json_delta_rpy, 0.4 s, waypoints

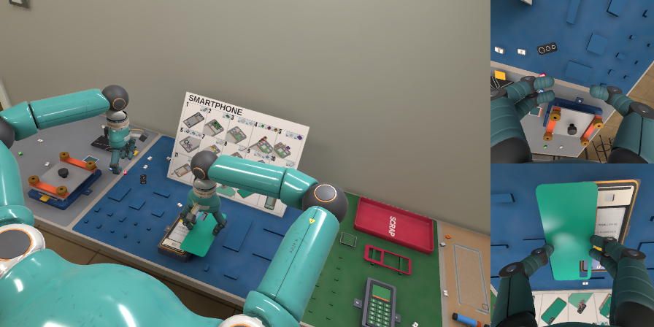R 448 7 68, 1 1 -100, 0 100 1, 54, tips 0 -37 146, 12 34 147, -12 34 147. L 537 323 108, -4 1 -100, -96 -27 4, 47, tips 0 33 130, 12 -32 131, -12 -32 131. Base. Camera -161 -262 881, 73 20 -65, 34 -94 9

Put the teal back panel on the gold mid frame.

{"right": {"position": {"x": -0.1, "y": 7.4, "z": -1.8}, "rotation": {"roll": 0.2, "pitch": 0.2, "yaw": -0.4}, "grip": 0.31, "thumb": {"thumb_x": 0.0, "thumb_y": 6.4, "thumb_z": -0.9}, "index": {"index_x": 0.0, "index_y": -3.7, "index_z": -0.1}, "middle": {"middle_x": 0.0, "middle_y": -4.3, "middle_z": -0.7}}, "left": {"position": {"x": -0.1, "y": 0.2, "z": 0.2}, "rotation": {"roll": 0.0, "pitch": -0.1, "yaw": -0.1}, "thumb": {"thumb_x": 0.0, "thumb_y": 0.0, "thumb_z": -0.1}, "index": {"index_x": 0.0, "index_y": -0.3, "index_z": 0.5}, "middle": {"middle_x": 0.0, "middle_y": 0.2, "middle_z": 0.0}}}
